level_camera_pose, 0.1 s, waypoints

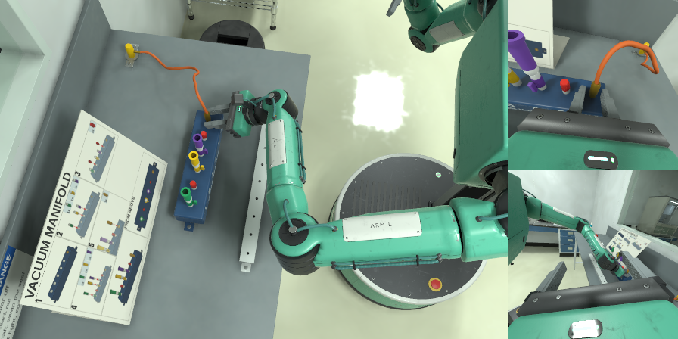R 261 884 762, -43 7 -90, -86 -33 39, 110. L -115 1150 589, -85 50 13, 15 0 99, 30. Base. Camera 1217, 0 93 36, 100 0 0
R565721440457507410414467539110 L471788397415550513515500599030 B500500500

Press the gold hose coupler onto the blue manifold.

L477784397414550513515500599030 B499500500
